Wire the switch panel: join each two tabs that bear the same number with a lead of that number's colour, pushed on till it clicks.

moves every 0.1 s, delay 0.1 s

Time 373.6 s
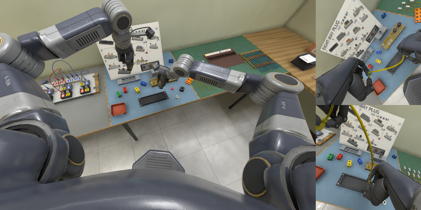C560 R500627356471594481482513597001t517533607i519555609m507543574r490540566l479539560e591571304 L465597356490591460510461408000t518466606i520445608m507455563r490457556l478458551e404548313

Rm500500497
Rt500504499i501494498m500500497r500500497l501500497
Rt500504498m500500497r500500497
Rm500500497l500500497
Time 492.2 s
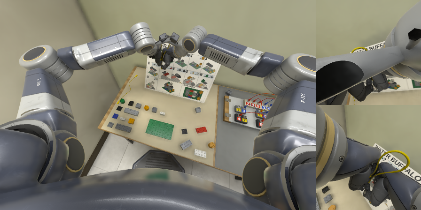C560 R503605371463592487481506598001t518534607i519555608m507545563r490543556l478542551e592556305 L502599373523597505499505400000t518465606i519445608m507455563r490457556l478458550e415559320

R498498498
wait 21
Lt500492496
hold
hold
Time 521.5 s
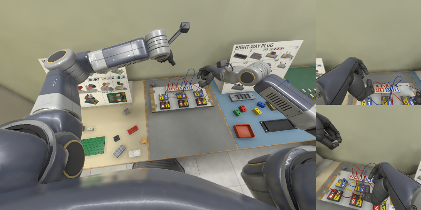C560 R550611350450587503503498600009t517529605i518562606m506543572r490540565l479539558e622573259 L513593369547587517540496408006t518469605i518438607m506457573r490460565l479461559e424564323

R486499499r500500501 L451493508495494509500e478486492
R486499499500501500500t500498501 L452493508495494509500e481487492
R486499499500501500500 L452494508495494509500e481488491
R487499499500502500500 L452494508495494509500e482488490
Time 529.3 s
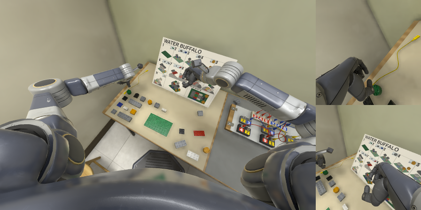C560 R531611350451587505510500599013t517528606i517566608m506543574r490540566l478539559e617575273 L443652381500600500567500426008t518469607i518436608m506457574r490460566l479461560e404581309

L502506502
L504511504
L505515505
L505519506
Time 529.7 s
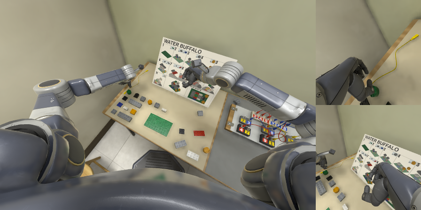C560 R531611350451587505510500599013t517528606i517566608m506543574r490540566l478539559e617575273 L444656382500600500567500426008t518469607i518436608m506457574r490460566l479461560e406582310

L505521507e515507506
L504519506
L503516503
L502513501
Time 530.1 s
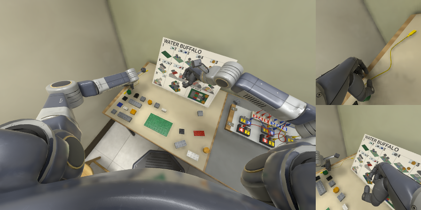C560 R531611350451587505510500599013t517528606i517566608m506543574r490540566l478539559e617575273 L447665385500600500567500426008t518469607i518436608m506457574r490460566l479461560e412586312

L501510500
L500506499
L499503499
hold
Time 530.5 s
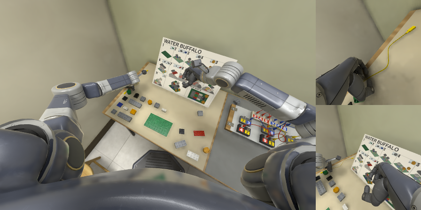C560 R531611350451587505510500599013t517528606i517566608m506543574r490540566l478539559e617575273 L447669386500600500567500426008t518469607i518437608m506457574r490460566l479461560e414588312

L500501499
Lt500496500i500504501
Lt500495500
Li500505500
Li500505500
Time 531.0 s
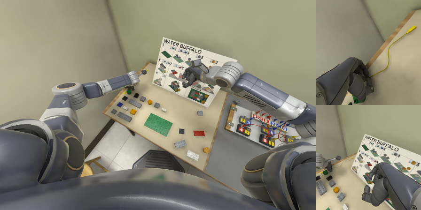C560 R531611350451587505510500599013t517528606i517566608m506543574r490540566l478539559e617575273 L447669386500600500567500426003t518466606i518440608m506457574r490460566l479461560e415588312

Lt500499500i501505500
Lt500499500
Lt500498500i500504501
Lt500497500i500504501
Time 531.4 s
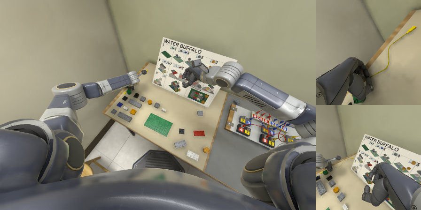C560 R531611350451587505510500599013t517528606i517566608m506543574r490540566l478539559e617575273 L447669386500600500567500426000t518464606i519445607m506457574r490460566l479461560e415588312

Lt500497500i500504500
Lt500496500i501504500
Lt500496500i501504499
Lt500496500i501504499
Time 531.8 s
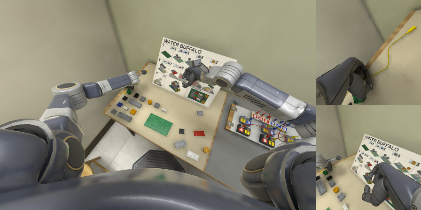C560 R531611350451587505510500599013t517528606i517566608m506543574r490540566l478539559e617575273 L447669386500600500567500426000t518461607i519448608m506457574r490460566l479461560e415588312

Lt500495500
Lt500498498i500503498m500500499
Lt500495497i500505497m500500497r500500498l500500498
Lt501494496i501507496r500500497l501500497
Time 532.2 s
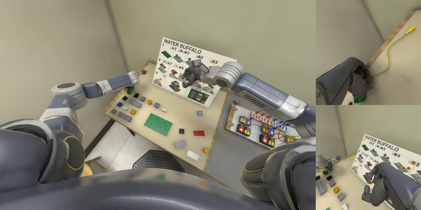C560 R531611350451587505510500599013t517528606i517566608m506543574r490540566l478539559e617575273 L447669386500600500567500426000t518460607i519448608m506457574r490460566l479461559e414588312

Lm500500497
Lm500500497r500500497l501499497
Lm500500497r500500497
Lm500500497l500500498
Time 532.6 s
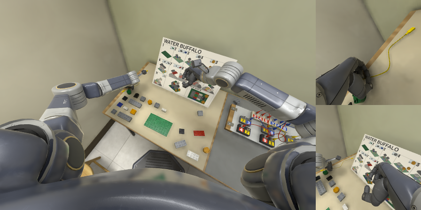C560 R531611350451587505510500599013t517528606i517566608m506543574r490540566l478539559e617575273 L447669386500600500567500426000t518460607i520448608m507456569r490460562l479460555e415588312

L501500498m500500497r500500497l500500498
L501498498m500500497l500500498
L500496499m500500497r500499497l500499498
L499494499t500493496m500500497l500499498
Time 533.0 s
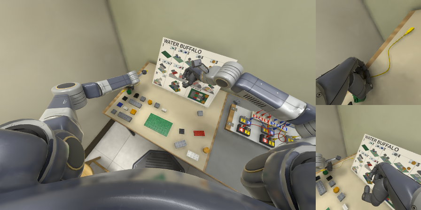C560 R531611350451587505510500599013t517528606i517566608m506543574r490540566l478539559e617575273 L447669386500600500567500426000t518460607i520449608m507456566r490460559l479460553e414588312

L499492499r500499498
L500490499m500499498l500499498
R500500499 L501487498500502500500r499499499
R500501499 L502485497500503500500m500499499e494491501
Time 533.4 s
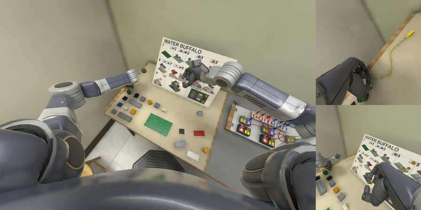C560 R531611350451587505510500599013t517528606i517566608m506543574r490540566l478539559e617575273 L447665386500600500567500425000t518460607i520449608m507456563r490459557l478458551e413587312

L503482497500504499500r499499499e492489500
R500502498 L504478496501506499500r500499499e489489498
R501503498 L506475494501508498500e487489497
R501503498 L507472493500509498500e486488496
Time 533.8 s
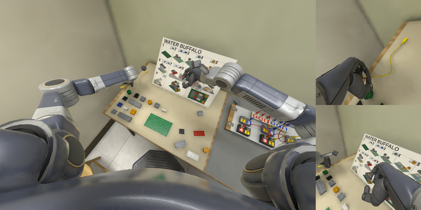C560 R531612349450587505510500599013t517528606i517566608m506543574r490540566l478539559e617576273 L449657384501600501560500420000t518460607i520449608m507455563r490458556l478458551e409583311

R501503499 L508470493500511498500e485485495
R501505498 L509469492501513497500
R501506498 L511467491501514497500
R501507498 L512465490501515497500
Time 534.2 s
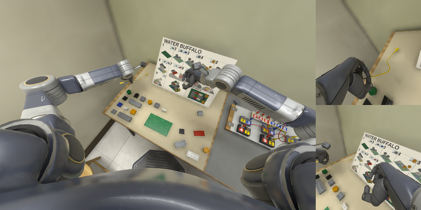C560 R532614349451587505510500599013t517528606i517566608m506543574r490540566l478539559e617577272 L453644381505600501545499411000t518460607i520449608m507455563r490457556l478458550e402577309

R501508498 L513464488501516496500e485482492
R501509498 L513465486501515496500e486481492
R501510498 L514466485501514497500e489485493
R501512498 L515467483501513497500e490486493
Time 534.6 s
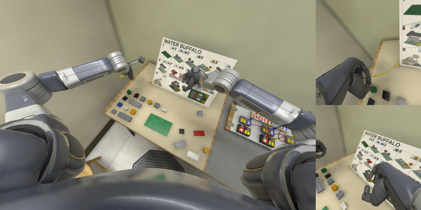C560 R532618349450587505510500599013t517528606i517566608m506543574r490540566l478539559e617579270 L459628376510599501524499403000t518460607i520449608m507455563r490457556l478458550e395570305

R501514499 L514469482500512497500e492486494
R500515499 L514470480500511498500e492487494
R500516498 L515471479501510498500e494489495
R501516499 L514473479501509498500e494489495
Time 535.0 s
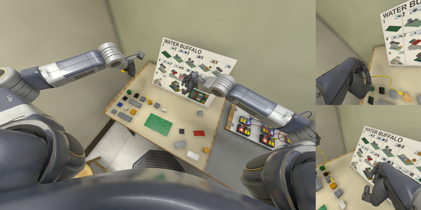C560 R532624349451587505510500599013t517528606i517566608m506543574r490540566l478539559e616583269 L465615368514599500506499400000t518460607i520449608m507455563r490457556l478458550e391563302

R500516499 L513477480500507498500e496488497
R500515499 L512480481500506499500e497491498
R500513499 L510482483500505499500
R500510499 L509486485499504499500
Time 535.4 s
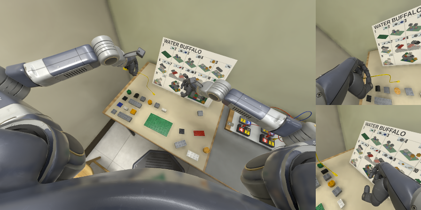C560 R533632349450587505510500599013t517528606i517566608m506543574r490540566l478539559e615587267 L471605360516599499495500400000t518460607i520449608m507455563r490457556l478458550e389559300

R500509499 L507489488500503499500
R500507499 L506491491500503499500
R500504499 L504493493
R500502499 L502495495500501500500
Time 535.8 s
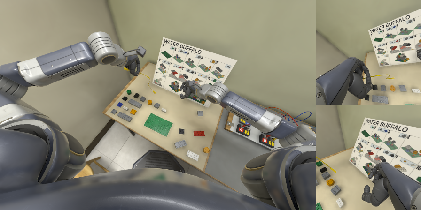C560 R533636349450587505510500599013t517528606i517566608m506543574r490540566l478539559e614589266 L474601355517599498491500400000t518460607i520449608m507455563r490457556l478458550e389557300

R500501499
hold
hold
hold
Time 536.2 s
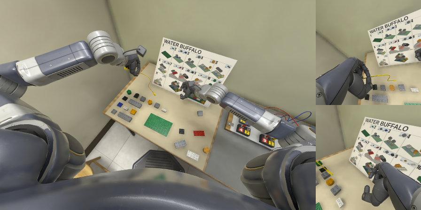C560 R533636349451587505510500599013t517528606i517566608m506543574r490540566l478539559e614590266 L474600355517599498490500400000t518460607i520449608m507455563r490457556l478458550e389557300

hold
L501500498
hold
L500500499
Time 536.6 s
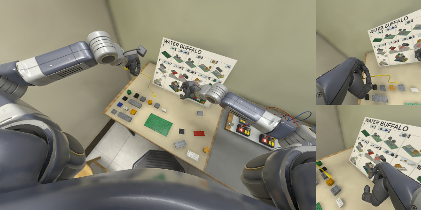C560 R533636349451587505510500599013t517528606i517566608m506543574r490540566l478539559e614590266 L474600354517599498490500400000t518460607i520449608m507455563r490457556l478458550e389557300

hold
hold
hold
hold
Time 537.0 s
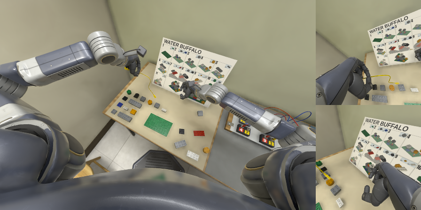C560 R533636349451587505510500599013t517528606i517566608m506543574r490540566l478539559e614590266 L474600355517599498490500400000t518460607i520449608m507455563r490457556l478458550e389557300

hold
hold
hold
hold
R499500499 L500499498500499500500
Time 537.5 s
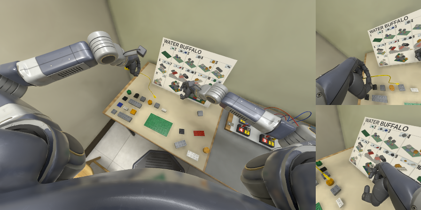C560 R533636349451587505510500599013t517528606i517566608m506543574r490540566l478539559e614590266 L474600355517599498490500400000t518460607i520449608m507455563r490457556l478458550e389557300

R497500498501501500500 L500499497500498500500
R495500497502503499500 L501499496500496500500
R493501497502504499500 L501499495500494500500
R491501497503505499500 L500500493500493500500
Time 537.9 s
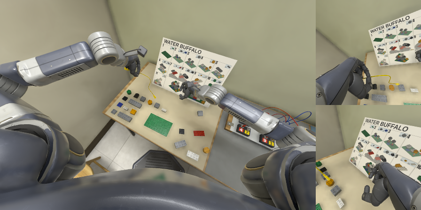C560 R531636348451587507512499599013t517528606i517566608m506543574r490540566l478539559e613592266 L474600354517598499493500400000t518460607i520449608m507455563r490457556l478458550e389556301

R489501497504506498500 L500500493500491500500e504495505
R487502496504507498500 L501499491500489500500e506492507
R485502495504508497500e482522502 L501499490501488500500
R483502495505509497500e478522502 L502499489500487500500
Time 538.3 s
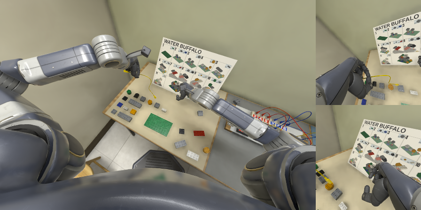C560 R527637348454588516521493598013t517528606i517566608m506543574r490540566l478539559e607601265 L475599351518598501507500400000t518460607i520449608m507455563r490457556l478458550e391554303

R481503495506510497500e473525502 L502500489500485500500
R480504494506511497500e470526503 L502500488500484501500
R479503494506511496500 L502499487500483501500
R479503494507511496500 L502499487500483500500
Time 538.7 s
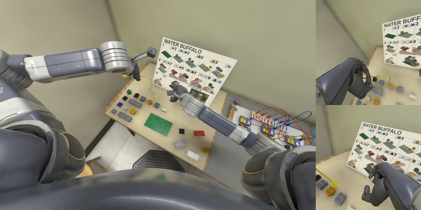C560 R519638346462588529535485593013t517528606i517566608m506543574r490540566l478539559e596612266 L475600347517598505529500404000t518460607i520449608m507455563r490457556l478458550e397552308

R480503494507511496500 L502500487500484500500
R481503495506511496500 L502500487500484500500e519489513
R481503495506510497500 L502500488500484500500e520480511
R482503495506509497500 L502499489500485500500e518479509
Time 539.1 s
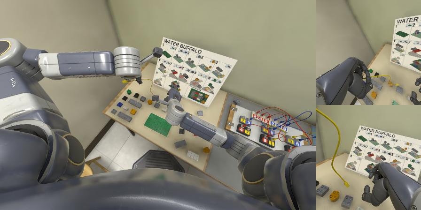C560 R510640345474586544550473582013t517528606i517566608m506543574r490540566l478539559e578621269 L476599341515598510554500416000t518460607i520449608m507455563r490457556l478458550e407547315

R484503495505508497500 L502499490499487500500e517482507
R487503496504507498500 L501499491499489501500e515486506
R489502497504507498500 L501499492500491501500e513489505
R490501497503505498500 L501500494500492500500e511491503
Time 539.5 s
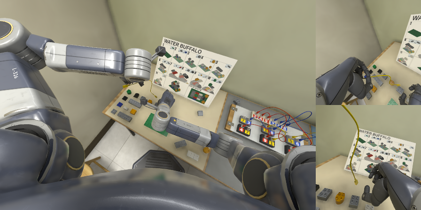C560 R504641344482584552557466575013t517528606i517566608m506543574r490540566l478539559e571623271 L477599338513599512568500427000t518460607i520449608m507455563r490457556l478458550e413541317

R492501497503504499500 L502500495500494500500e508490502
R495500498502503500500 L502500496500496500500e506491501
R497500498501502500500 L501499497500497500500e504492500
Le502494499
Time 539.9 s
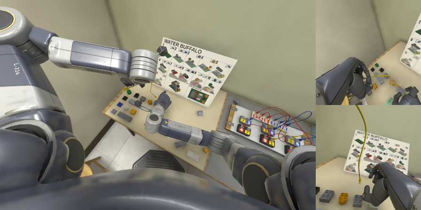C560 R501642343488582556561462569013t517528606i517566608m506543574r490540566l478539559e565623274 L477600336511598513575500434000t518460607i520449608m507455563r490457556l478458550e417537318

hold
R500499500
hold
hold
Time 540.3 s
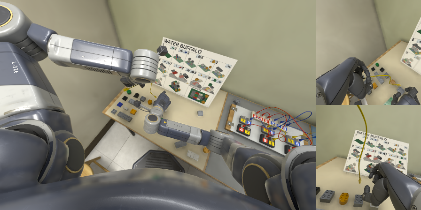C560 R500642343488582556562462569013t517528606i517566608m506543574r490540566l478539559e564622275 L477599336511598513576500435000t518460607i520449608m507455563r490457556l478458550e417535318

R498500501500501499500
R494501504500502498500
R490501508499502498500
R488501510499502499500
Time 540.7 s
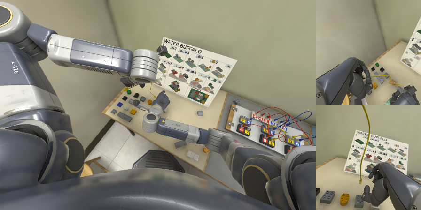C560 R499642344490582556562461568013t517528606i517566608m506543574r490540566l478539559e562622277 L477599336511599513576500435000t518460607i520449608m507455563r490457556l478458550e417535318

R490501508
R494500504
L501499498
hold
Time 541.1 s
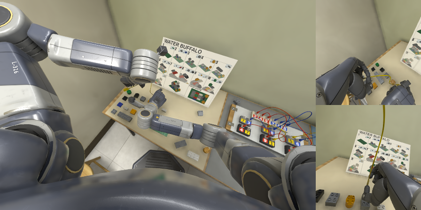C560 R495643348492583556563461567013t517528606i517566608m506543574r490540566l478539559e557620281 L477600336511599513576500435000t518460607i520449608m507455563r490457556l478458550e417535318

hold
hold
R502500498
R504502497
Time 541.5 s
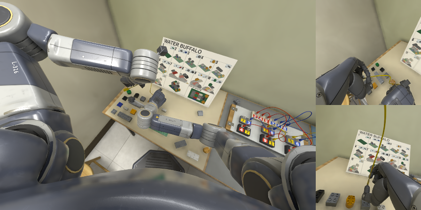C560 R495643348492583556563461567013t517528606i517566608m506543574r490540566l478539559e557620281 L477599336511599513576500435000t518460607i520449608m507455563r490457556l478458550e417535318

R508503495
R511504493
R512506491
R513507490
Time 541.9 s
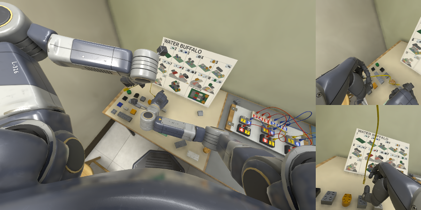C560 R498644346492583556563461567013t517528606i517566608m506543574r490540566l478539559e560621278 L477599336511599513576500435000t518460607i520449608m507455563r490457556l478458550e417535318

R514507491
R512505493
R508503495e506501494
R505502496
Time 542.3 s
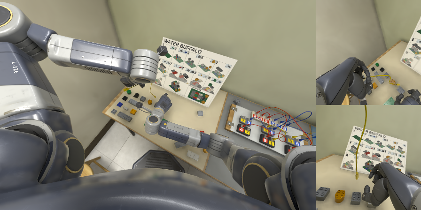C560 R504647342492583556563461567013t517528606i517566608m506543574r490540566l478539559e564624271 L477599336511599513576500435000t518460607i520449608m507455563r490457556l478458550e417535318

hold
hold
hold
R502500498
R505502496
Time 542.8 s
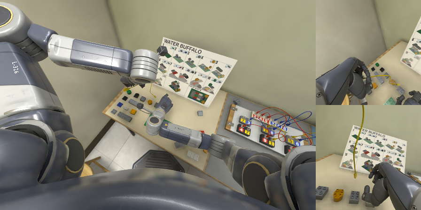C560 R504648342492583556563461567013t517528606i517566608m506543574r490540566l478539559e565624270 L477600336511599513576500435000t518460607i520449608m507455563r490457556l478458550e417535318

R508504494
R510504493
R511505492
R511505492
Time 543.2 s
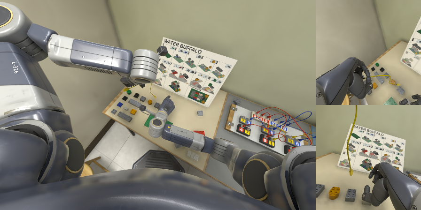C560 R509650339492583556563461567013t517528606i517566608m506543574r490540566l478539559e569626265 L477600336511599513576500435000t518460607i520449608m507455563r490457556l478458550e417535318

R508504494
R505502496
R503501498 L500500499
hold
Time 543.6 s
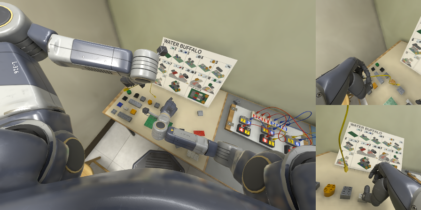C560 R511651337492583556563461567013t517528606i517566608m506543574r490540566l478539559e571626263 L477600336511599513576500435000t518460607i520449608m507455563r490457556l478458550e417535318

hold
hold
R496495500
R490489502e490500510
R483484506500501500500e484498518
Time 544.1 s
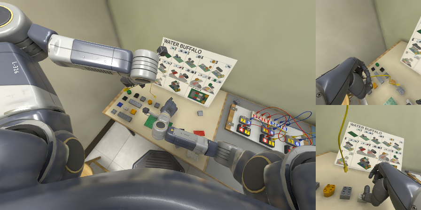C560 R510650338492583556563461567013t517528606i517566608m506543574r490540566l478539559e569626264 L477600336511599513576500435000t518460607i520449608m507455563r490457556l478458550e417536318

R477481509e479494526
R475484512e479491529
R477490514500500501500e481490527
R482495513
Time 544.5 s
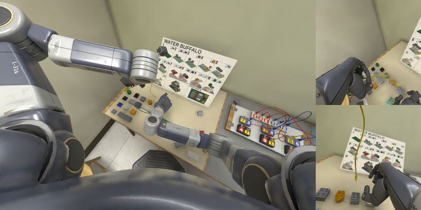C560 R502644342493583556564461566013t517528606i517566608m506543574r490540566l478539559e562624273 L477600336511599513576500435000t518460607i520449608m507455563r490457556l478458550e417536318

R487498512
R491499508
R495499504
R498500501
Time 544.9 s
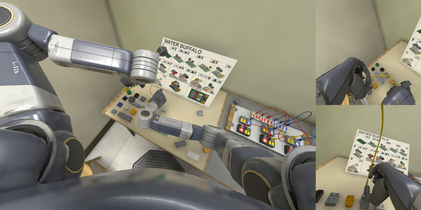C560 R495643347492583556564462566013t517528606i517566608m506543574r490540566l478539559e556620280 L477600336511599513576500435000t518460607i520449608m507455563r490457556l478458550e417536318

R500500500
hold
hold
hold
R502500498
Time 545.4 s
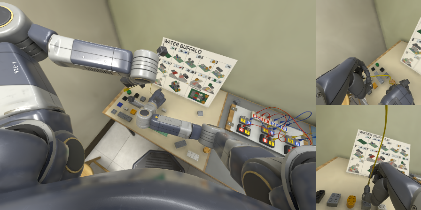C560 R494643348492583556564462566013t517528606i517566608m506543574r490540566l478539559e556620281 L477600336511599513576500435000t518460607i520449608m507455563r490457556l478458550e417536318

R505502496
R508503494
R510504493
R512506492
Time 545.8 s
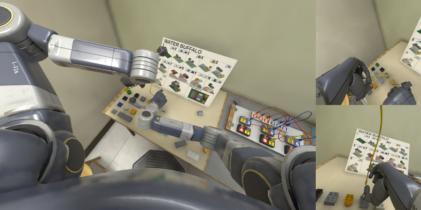C560 R497644346492583556564462566013t517528606i517566608m506543574r490540566l478539559e558621279 L477600336511599513576500435000t518460607i520449608m507455563r490457556l478458550e417536318

R514507491
R513506491
R511505492
R508504494
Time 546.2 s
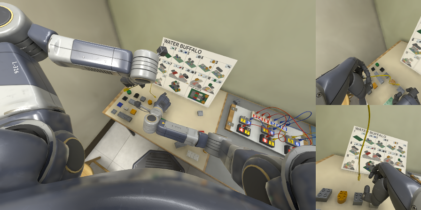C560 R502647343492583556564462567013t517528606i517566608m506543574r490540566l478539559e563625270 L477600336511599513576500435000t518460607i520449608m507455563r490457556l478458550e417536318

R505502496e504501497
R502501497e502499501
hold
hold
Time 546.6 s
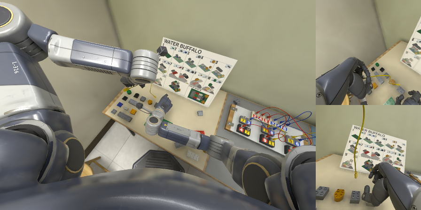C560 R504648342492583556564462566013t517528606i517566608m506543574r490540566l478539559e564625269 L477600336511599513576500435000t518460607i520449608m507455563r490457556l478458550e417536318

hold
R502500498
R505501497
R508503494
R510505492
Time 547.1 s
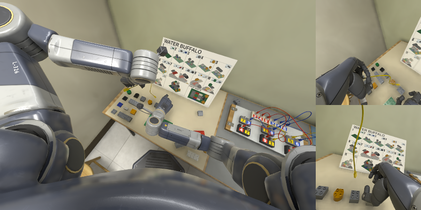C560 R505648341492583556564462566013t517528606i517566608m506543574r490540566l478539559e565626266 L477600336511599513576500435000t518460607i520449608m507455563r490457556l478458550e417536318

R511505492
R511505493
R508504494
R506502495
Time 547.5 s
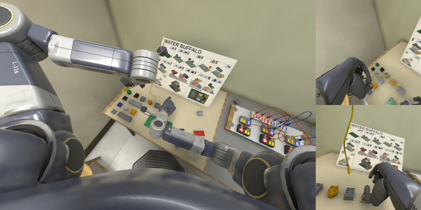C560 R509651338492583556564462566013t517528606i517566608m506543574r490540566l478539559e568627262 L477600336511599513576500435000t518460607i520449608m507455563r490457556l478458550e417536318

hold
R501500499
hold
hold
